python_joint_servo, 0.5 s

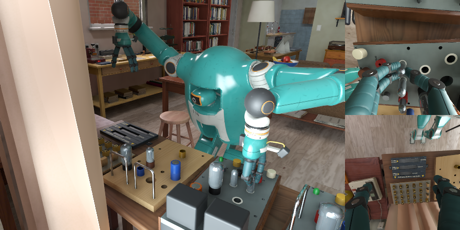R joints 18 128 37 111 133 -98 -46, 362 -299 321, 0 0 -100, 0 100 0, 126, tips 0 -75 146, 12 74 147, -12 74 147. L joints 90 92 -63 103 -79 90 36, 467 385 100, -9 0 -100, 99 5 -9, 6, tips 0 12 144, 12 -12 146, -12 -11 146. Torso joints 391. Base. Camera 1058 604 520, -70 -61 -36, -66 75 1
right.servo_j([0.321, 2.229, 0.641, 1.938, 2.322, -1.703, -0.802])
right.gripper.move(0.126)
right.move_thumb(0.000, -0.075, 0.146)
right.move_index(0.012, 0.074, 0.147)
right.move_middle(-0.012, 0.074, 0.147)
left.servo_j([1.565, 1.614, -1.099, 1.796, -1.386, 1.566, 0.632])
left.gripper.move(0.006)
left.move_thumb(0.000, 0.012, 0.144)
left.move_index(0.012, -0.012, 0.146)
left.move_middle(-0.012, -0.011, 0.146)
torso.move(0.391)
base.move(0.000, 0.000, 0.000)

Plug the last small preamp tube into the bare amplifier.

right.servo_j([0.320, 2.230, 0.641, 1.937, 2.322, -1.703, -0.803])
left.servo_j([1.561, 1.615, -1.099, 1.800, -1.388, 1.561, 0.634])
left.gripper.move(0.012)
left.move_thumb(0.000, 0.016, 0.144)
left.move_index(0.012, -0.016, 0.146)
left.move_middle(-0.012, -0.015, 0.146)
